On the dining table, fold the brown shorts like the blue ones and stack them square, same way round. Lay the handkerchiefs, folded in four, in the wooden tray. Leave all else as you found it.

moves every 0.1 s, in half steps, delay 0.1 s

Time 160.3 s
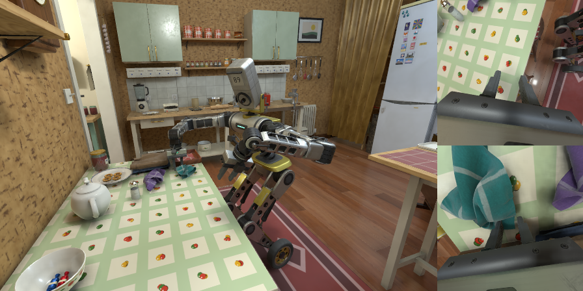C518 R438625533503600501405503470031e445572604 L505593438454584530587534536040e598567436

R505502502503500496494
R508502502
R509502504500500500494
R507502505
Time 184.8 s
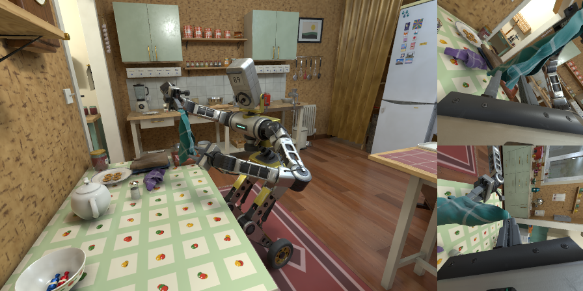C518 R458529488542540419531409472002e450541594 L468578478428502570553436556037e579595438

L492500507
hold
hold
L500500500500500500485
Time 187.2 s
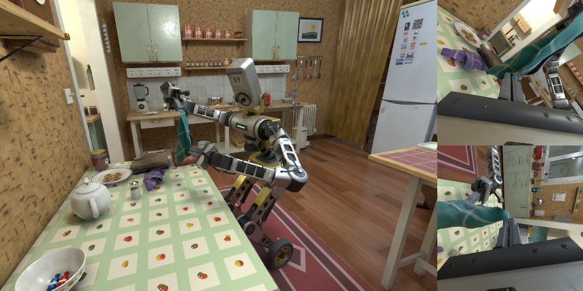C518 R458529488542540419531409472002e450541594 L467578480428502570553436556002e575596438

hold
hold
hold
hold
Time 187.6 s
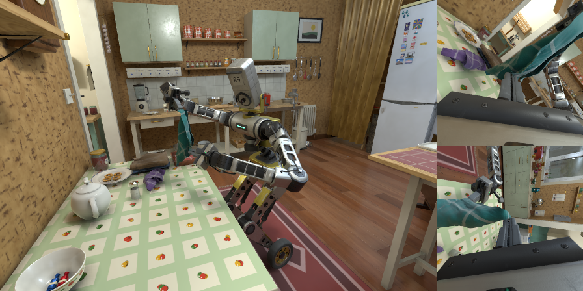C518 R458529488542540419531409472002e450541594 L467578480428502570553436556002e575596438

hold
hold
hold
hold
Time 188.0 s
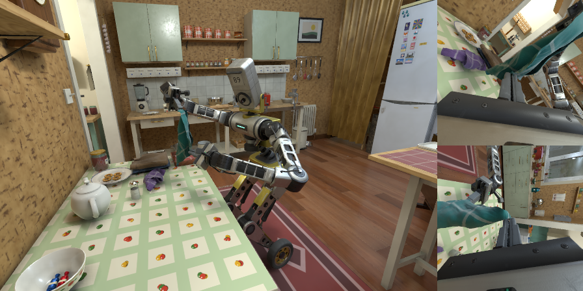C518 R458529488542540419531409472002e450541594 L467578480428502570553436556002e575596438

hold
hold
hold
hold
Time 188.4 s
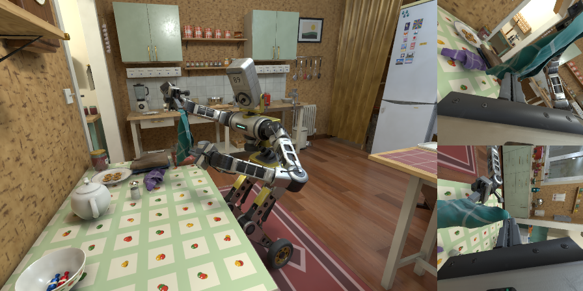C518 R458529488542540419531409472002e450541594 L467578480428502570553436556002e575596438

hold
R499508510503506489500 L502496492487504498500
R495518521504512478500 L504490486476508497500
R494522526505514472500 L503488485471510497500
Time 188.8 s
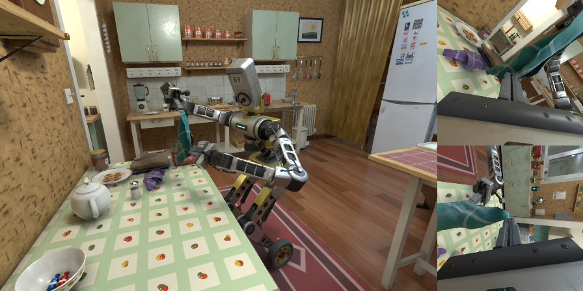C518 R458530489542539418525408469002e449541596 L467577479430507571553440559002e575595438

R494522526505512472500 L504490486471510497500
R495522525505512472500 L505490484470510496500
R494520526504514473500e497512545 L505490484470510496500
R494520526506514474500 L505490484471510497500e479466491
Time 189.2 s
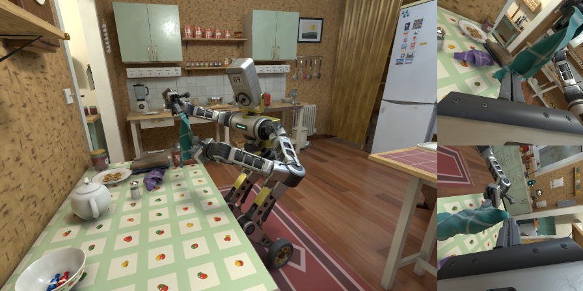C518 R456535494541533415503406465002e448546605 L468575476435523573557452566002e571589435

R495520525506514474500 L505488484471510497500
R494522523506514474500 L505488484471510497500
R494524523505514472500 L505490484470512496500
R496532518504514470500 L505486484469512496500
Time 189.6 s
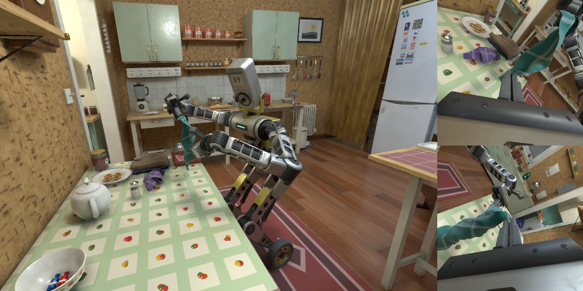C518 R455540500537529412481409463002e448548614 L469572472441540571562465571002e567582434

R499544512504514470500 L505482484467512497500
R502552508506516469500 L505480484464512497500
R502552508506516469500 L505478484464512497500
R503552510506516469500 L505478484466512496500
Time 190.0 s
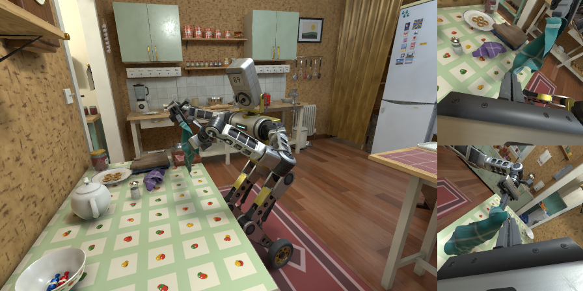C518 R455549502533524409457418463002e448553621 L470569468449558563568482571002e560576434

R502550508506516469500 L504480482467512497500
R502552508506516469500 L504480482467512497500
R502552508506516469500 L506478481466512496500
R502552508506516469500 L504478482466512496500
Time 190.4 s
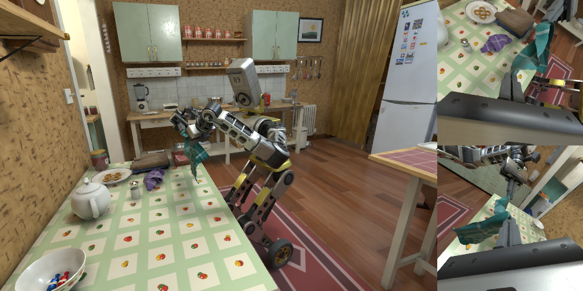C518 R456560504527520406435432467002e449557626 L471564465455573551574498567002e554568434

R503550505506516469500 L504478482467512497500
R509546488506516469500 L504480486467512497500
R517542468506516469500 L504482491464512497500
R523540458506516469500 L503484494464512497500e487460509
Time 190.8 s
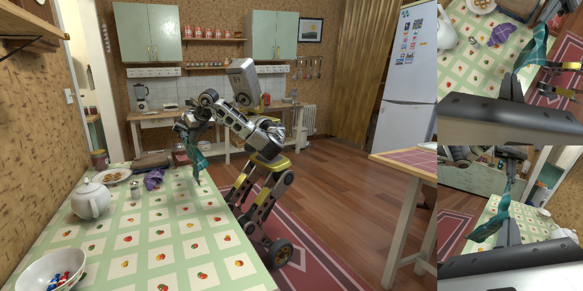C518 R457570503520518404418450473002e450559629 L471560461461585535580512559002e549560436

R522540456506516469500 L502482495467512497500e491456509
R521538459506518469500 L503480494467512497500e496454509
R521540459506518469500 L502482495466512496500e501452511
R521540459506516469500 L502482495466512496500e502452512
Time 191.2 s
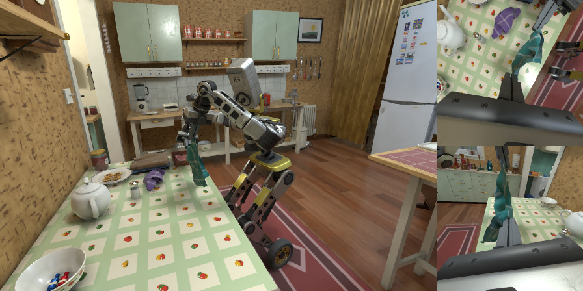C518 R462579494512518402406471483002e448554619 L472556460465592516585525547002e546551438

R520540457505516468500e494504442 L501480493467512497500e500456513
R520540457507516467500e496510441 L502478492467512497500e505454513
R520538462507516471516 L502480495467512497500e505458513
R513524477504510482500 L501488497478508498500e505472509
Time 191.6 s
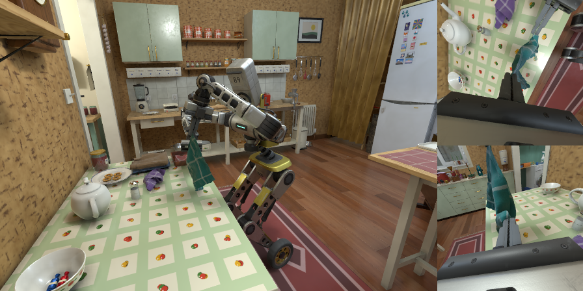C518 R466587485506520402400495493002e446554606 L472551458467594495589533532002e547541441

R505508493501504493532 L501496497e505486504
L499498498e505494502
R501498502 L500494500
R501496511 L501482502e504482507
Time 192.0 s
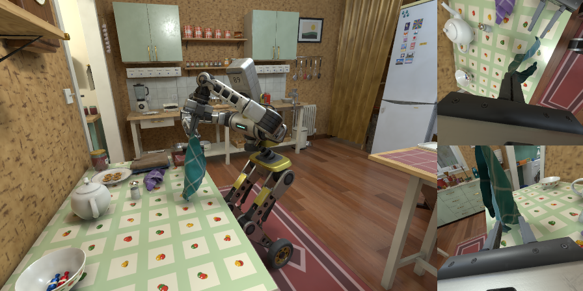C518 R467589483504521402400501497036e446555602 L472550458467594490590534528002e548537442

R501492522 L500470500e504472512
R502490529 L500462500e500472513
R504490529 L500464500e496478514
R504492529 L500464500e498474517
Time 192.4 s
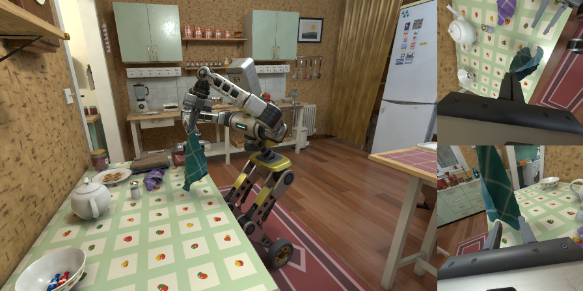C518 R468588487504521402400501496036e446553606 L472544458467594490590534528002e548532445

R502492529 L500462500e501470518
R502492529 L499462503e499472519
R503492526 L500466500e501472518
R503492519 L500472500e502476517
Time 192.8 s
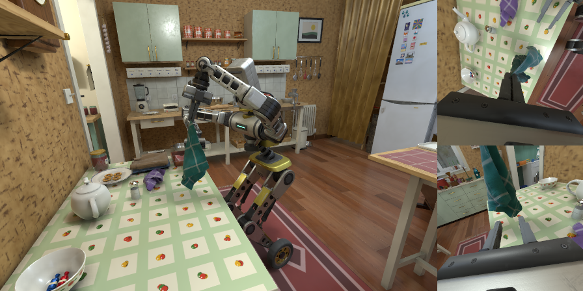C518 R468586494504521402400500496036e447552612 L472536458468594490590534528002e548526448

R504492512 L500478500e503480514
R505494509 L500482500
R504496507 L500484500
R502498504 L500490500
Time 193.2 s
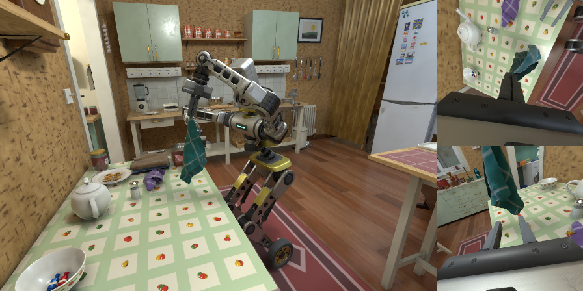C518 R469585496504521402400500496036e448550615 L472531458467594490590534528002e548522451

hold
hold
hold
hold
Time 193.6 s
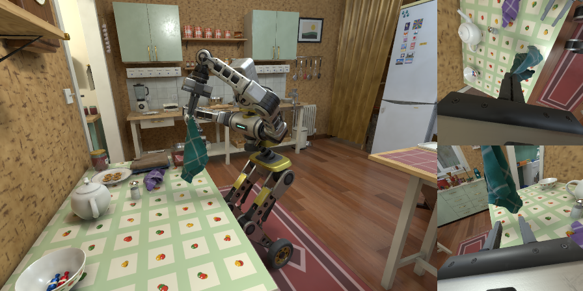C518 R469585496504521402400500496036e448550616 L472531458467594490590534528002e547522452

L500500500
hold
hold
hold
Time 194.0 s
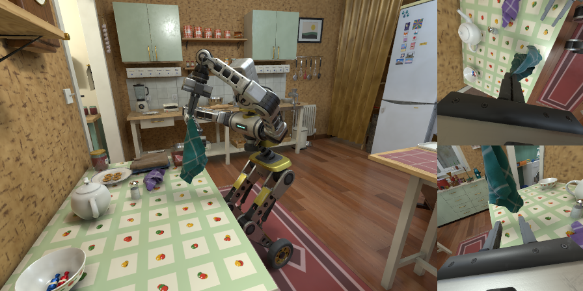C518 R469585496504521402400500496036e448550615 L472531458467594490590534528002e547522452

hold
hold
hold
hold
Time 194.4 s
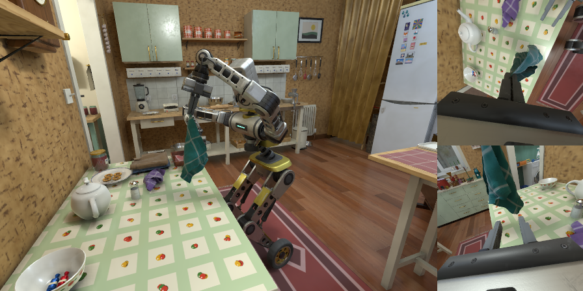C518 R469585496504521402400500496036e448550615 L472531458467594490590534528002e547522452

hold
hold
hold
hold
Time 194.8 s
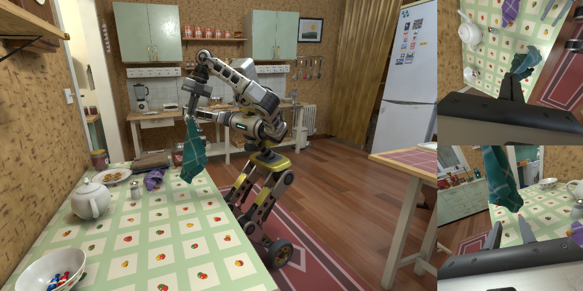C518 R469585496504521402400500496036e448550615 L472531458467594490590534528002e547522452

hold
hold
hold
hold
